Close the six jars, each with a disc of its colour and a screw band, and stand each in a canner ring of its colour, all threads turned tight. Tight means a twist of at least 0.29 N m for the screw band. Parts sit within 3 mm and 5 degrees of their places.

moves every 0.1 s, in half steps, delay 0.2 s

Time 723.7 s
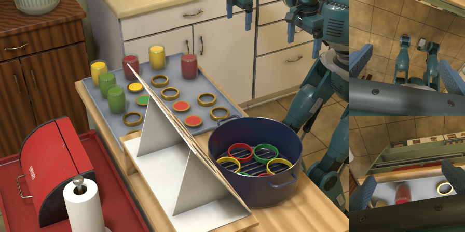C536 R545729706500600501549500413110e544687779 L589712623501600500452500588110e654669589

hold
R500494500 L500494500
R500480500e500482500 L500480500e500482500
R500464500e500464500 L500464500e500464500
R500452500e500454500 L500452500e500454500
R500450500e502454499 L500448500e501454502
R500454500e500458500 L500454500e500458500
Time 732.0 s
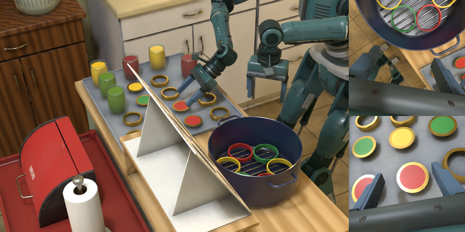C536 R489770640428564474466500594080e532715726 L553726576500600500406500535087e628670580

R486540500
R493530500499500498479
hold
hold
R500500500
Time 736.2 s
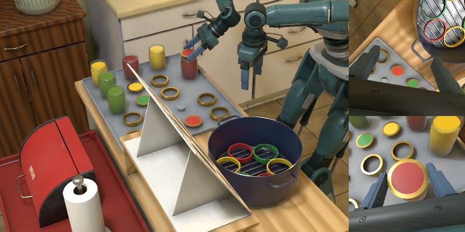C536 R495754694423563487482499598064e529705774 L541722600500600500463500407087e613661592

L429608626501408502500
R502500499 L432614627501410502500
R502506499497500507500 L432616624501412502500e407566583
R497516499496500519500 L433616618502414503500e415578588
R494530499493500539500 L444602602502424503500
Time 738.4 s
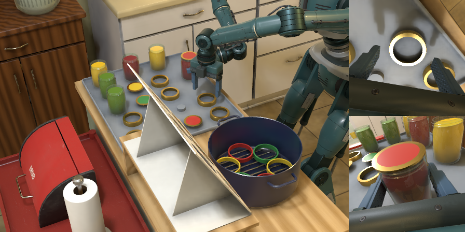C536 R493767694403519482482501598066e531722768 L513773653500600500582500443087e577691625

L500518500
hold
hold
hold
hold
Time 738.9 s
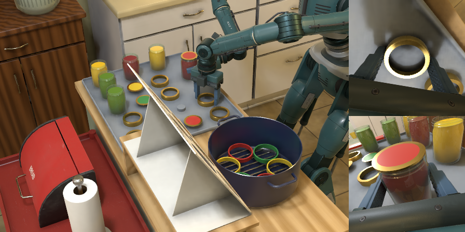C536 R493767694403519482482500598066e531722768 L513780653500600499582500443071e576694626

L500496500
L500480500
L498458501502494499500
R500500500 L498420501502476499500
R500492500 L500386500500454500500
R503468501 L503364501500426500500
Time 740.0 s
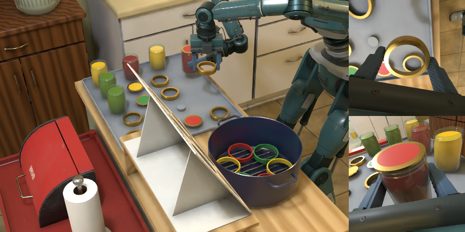C536 R496755691404519481481500598066e529715767 L513738653500600500598500520071e583668628

R575454405500492500500 L541452552501436502500
R567478413501492502500 L547480562502458499500
R545494442 L537498550502480499500
R526498467 L519500528500492500500
L507500510
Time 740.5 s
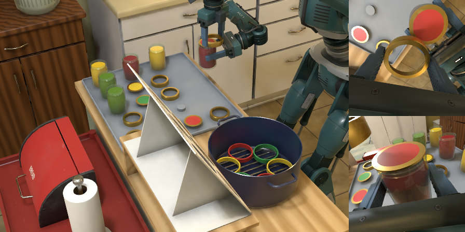C536 R513742669405519476475500597066e528716744 L522722664500600500568500573071e589655632

R502500496
R500498500
hold
hold
hold
L493500505
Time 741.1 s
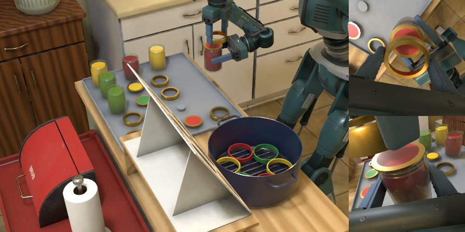C536 R515741666405519476475500597066e528716742 L523722666500600499567501574071e590654632

L487500506
L484504509
L484508509
L490518507
L497528502
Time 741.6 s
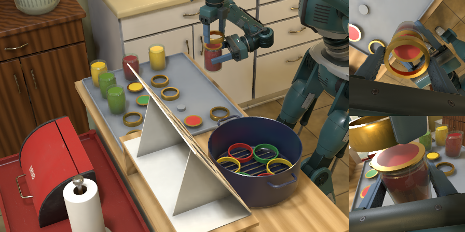C536 R515741666405519476475500597066e528716742 L520723668500600500567500574071e587657635

L500534500
L502534499
L500526500e497504502
L498518501
R500498500498496501500 L498508501500508500500
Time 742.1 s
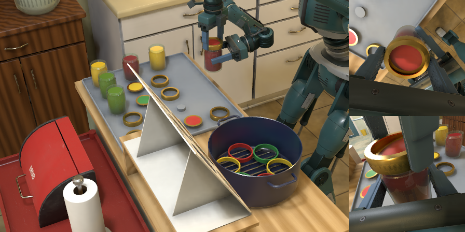C536 R515742666405519476475500597067e528716742 L520731668500600500567500574071e586659635

R502496499498492501500 L500506500500522500500
R502494499498482501500e494480526 L500506500498552501500
R502494496498472501500 L500506500498580501500
R502494496500464500500 L500506500500600500500
R505496497500460500500 L500506500499610498500
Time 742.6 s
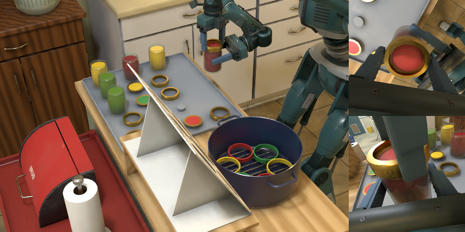C536 R515742666409519464463500593066e527713748 L520731668500600500588500548071e585661634

R503496498498460501500 L500506500497616499500
R503496498498460501500 L502506499497618499500
R505496497500460500500 L501504497497618499500
R504496495500460500500 L501504497496616498500
R502496496498460501500 L501504497496616498500
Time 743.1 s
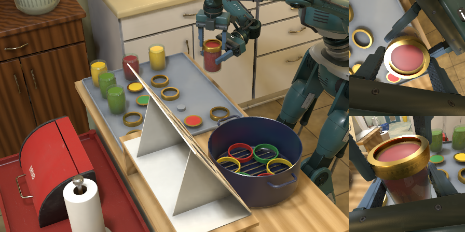C536 R516742664427520434433500574066e527707766 L520732668499600501586501450071e583666629

R503494498498460501500 L502504499496616498500
R503494498498460501500 L502504499498618497500
R503494498498460501500 L502504499498616497500e495514496
R503494498498458501500 L502504499497618499500
R505494497498458501500 L503504501497618499500
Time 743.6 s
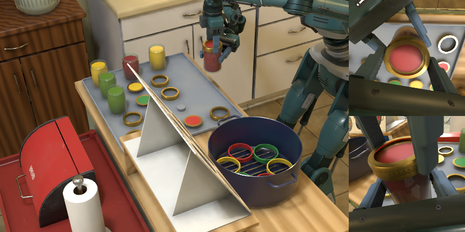C536 R517742663456519412411500545066e532704781 L519732668500600501500501400071e582671626

R507494495499460498500 L503506501496618498500
R507494495499460498500 L500506500498616497500
R505494497500464500500 L501506502499606498500
R503496498500468500500 L501508502500596500500
R503494498500468500500 L501504502498596501500
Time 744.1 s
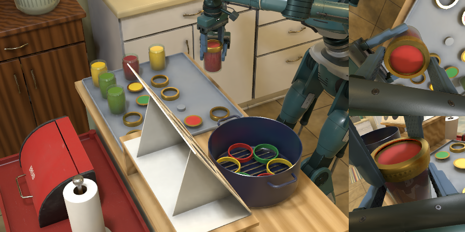C536 R518742663491519402400500510067e537716789 L519732668500600500415500448071e581675624

R503492498499464498500 L501504502499606498500
R503492498499460498500e493526468 L501504502497614499500
R503492498499460498500 L501504502498618501500
R503490498499460498500 L501502502500618500500
R503490498499460496500 L501502502499618498500
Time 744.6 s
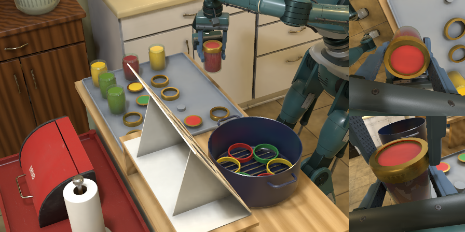C536 R520743664523520405403498476067e538728783 L519733668500600499408500538071e580679623

R503490498499460496500 L502502503499620498500e499506498
R502490499498462497500 L502502503500620500500
R501490497499462498500 L504502502502616499500
R501492497499464498500 L504504502501608497500
R499492496499468498500 L504504502501596497500
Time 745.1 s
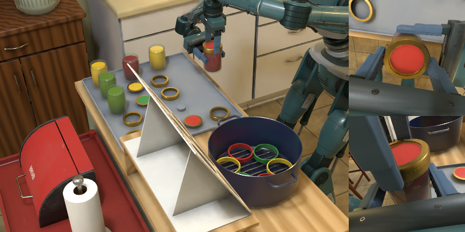C536 R521742665556520420418499443067e533728769 L519733668499600499487500599071e580681623

R499492498499474498500 L505502504501580497500
R498490497500482500500 L505502504501556497500
R501492497500490500500 L503502505502536499500
R502492496499492498500 L502502506500522500500
hold
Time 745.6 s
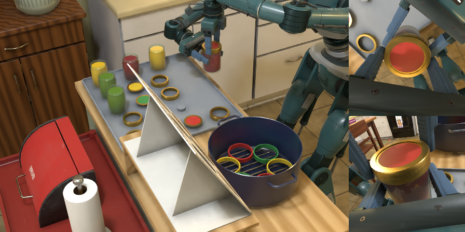C536 R521743665571520432431500428067e531727758 L519733667500600500544501590072e579683622

hold
R503492493500498500521 L503500508502502499500
L503498508502498499500
hold
R500500500 L502496499
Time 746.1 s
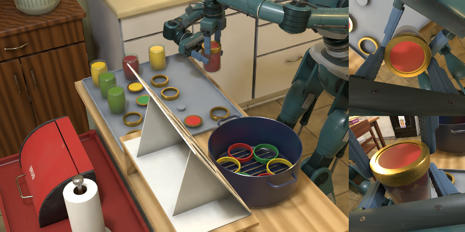C536 R521742665572519433432500427077e531726757 L520733668500600500547500588071e579683623

R495500506 L505490494500496500500
R485500510500502500500 L512482489500492500500
R468502517500510500500 L522468480500484500500
R451506521500520500500 L530460472500478500500
R434514516500538500500 L528456464501474502500
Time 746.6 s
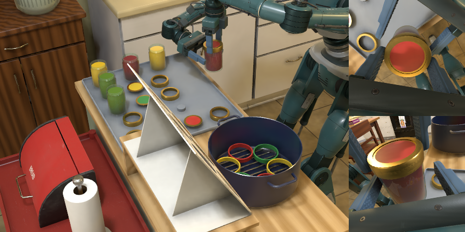C536 R518742666570519432430500428088e531726758 L522730666500600500541500591071e581681619

R425520508499554498500 L523462455501472502500
R422524500499564498500 L517476430500472500500
R422524495499568498492 L515488405500472500500e538492442
R422524495500570500500e522512560 L515494381500472500500e547496434
R423524497500570500500e519508550 L516496368500472500500e553502432
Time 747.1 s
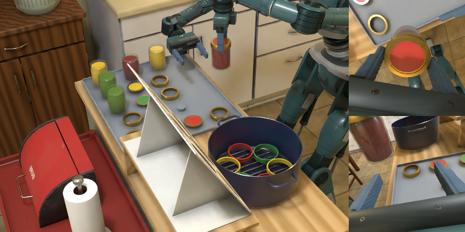C536 R499747668531519407405500468088e535730771 L528723650499600500517500598071e589677607

R423524502500572500500 L517496358500472500500e552508435
R425526500500570500500 L518498359500472500500e551506443
R425526503499570498500 L518498359500472500500e549506452
R424526506497570499500 L518498359500472500500e543506461
R424524509498570501500 L518496359499472498500e537508470
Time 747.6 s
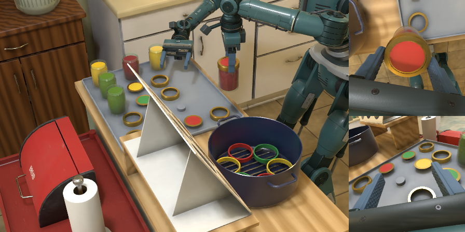C536 R479754668471520406405500530080e538731779 L531723614500600500492500600071e602679591

R426524512500570500500 L517496362499472498500e529508478
R425526515505572497500 L517498365500472500500e520506484
R428530515509570492500 L516498378500472500500e513504491
R435528515515566480500 L512498407498478501500
R446532517521560466500 L507498439498484501500
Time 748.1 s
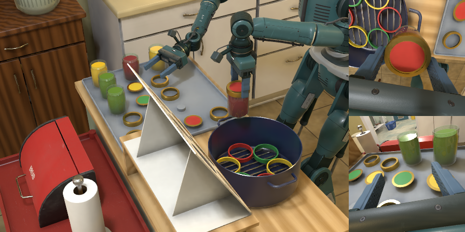C536 R459760671422522441440501580080e531722768 L535723579500600501467499594071e609681585

R452530516523554455500 L502496464498490501500
R460530513520550448500 L501496484
R476520507513538452500 L499498496
R491510504507522468500 L500498500
R498504501501508484500
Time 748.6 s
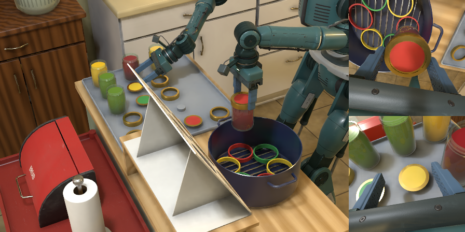C536 R448768675420559486483500598080e528714745 L536723569500600500459500591071e609681585

R500500500501502494500
R500500500
hold
hold
L498508501
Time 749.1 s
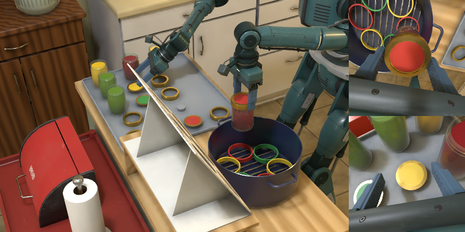C536 R447769675424564490486500599080e528714742 L536723569500600500459500591071e609681585

L496522501
L496544501
L498560501498500501500
L501570502
L502568499499500503500
L500552500
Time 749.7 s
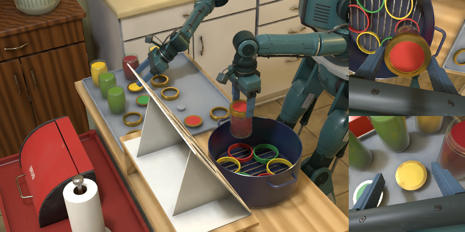C536 R447769675424564490486500599080e528714742 L535734570499600499459500591071e610687583

L500532500
L499512503
hold
hold
hold
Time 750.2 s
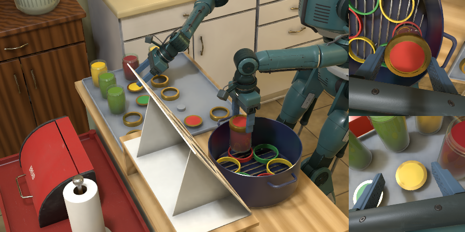C536 R447769675424564490486500599080e528714742 L535744570498600499459500591071e611691582

hold
hold
L500494500
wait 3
R494508499 L500506500
R488520501 L500518500
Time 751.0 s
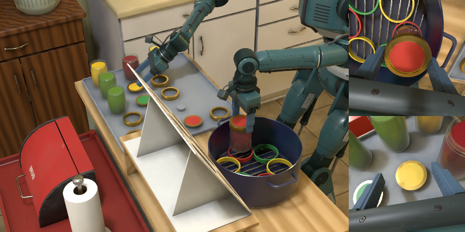C536 R447769675424564490486500599080e528714742 L535744570498600499459500591071e611691582

R481538501 L502534499
R477546499 L503542501
R483542500 L501540502
R493528500498500501479 L501534502
R498514501 L501524502
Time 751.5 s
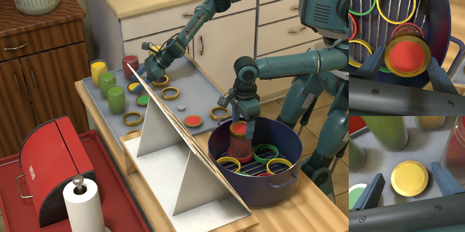C536 R443778675424564490486500599080e530719736 L536753570498600499459500591071e611694581

L501516502
hold
L501500502
hold
R500496500500500500494 L500502500500500500510
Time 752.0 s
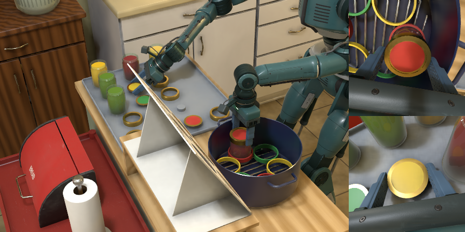C536 R443780675424564489486500599064e530720735 L536757570498600499459500591071e611696581

R500482500 L500500500500500500507
R500464500
R501434502e486460522
R501408502e484446526 L499496503
R501390502 L499482503
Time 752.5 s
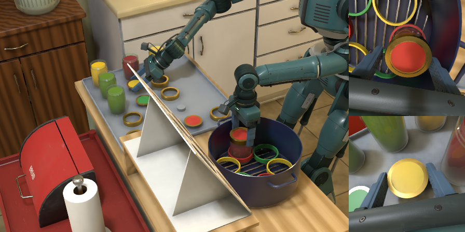C536 R443772675424564489486500599063e529716738 L536757570498600499459500591077e611696581

R504394502 L499464503
R505412507 L499436503
R509442513 L500418500e499458506
R528472534502498499500 L500428500
R550494563501494497500 L500452500
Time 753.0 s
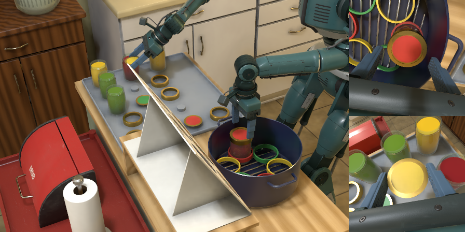C536 R444748676424564489486500599063e526704745 L536745570498600499459500591078e611691581

R568504589499492498500 L501476502
R583506603500490500500e520490642
R591506612502490499500
R589506609501490497500
R583514600501492497500
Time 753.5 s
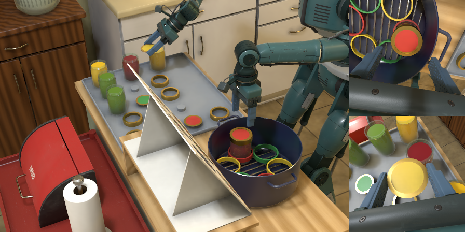C536 R462746698425564484479500598064e530701776 L536738570498600499459500591078e611688582

R569522583499492498500
R546528556
R521528527
R508520509
hold
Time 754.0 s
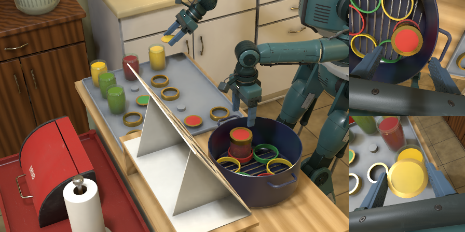C536 R477751716426564479474501596063e541703798 L536738570498600499459500591078e611688582

hold
R486500497 L495492518500484500500
R468500493 L491486543500466500500
R445502487 L480478581500438500500
R432502486 L474476610500414500509
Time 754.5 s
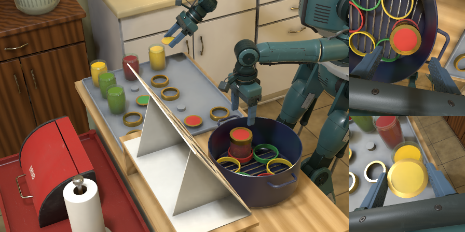C536 R474752716426564479474500596063e540703796 L535737574498600499449500586078e611687582

R445506487 L468482626501400502500
R468512493501498502500 L469492628501398502500
R488512496 L468496631501396502500e452482543
R496510501500500500500 L468498631501396502500e449480549
R498510501 L471514624504392502500e451492548
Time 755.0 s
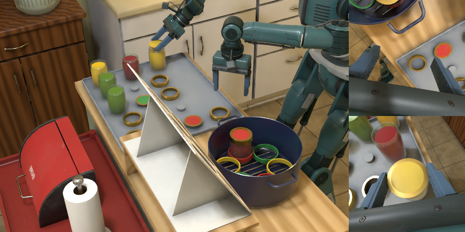C536 R463754713426564479473500596063e536704791 L528733605500600498402500518087e601682590

R498518501 L474534610504390502500e457500547
R500522500 L480566577501388502500e465520534
R500524500501500497518 L488594542501388502500e477534516
R500524500499500496500 L493614515501388502500e489544502
L496614501501390502500e491544501
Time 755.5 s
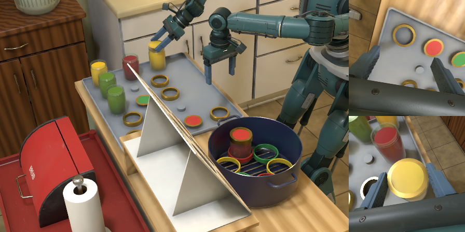C536 R463754713425563480473499596066e536705790 L523745629501600499430500428087e591684600

R497506499 L498596501501390502500
L501568502502388503500
R500504500497500507500 L500538500501388504500
R497512499494500516500 L499516498499388503500
R494524499491500530500 L500502500501392502500
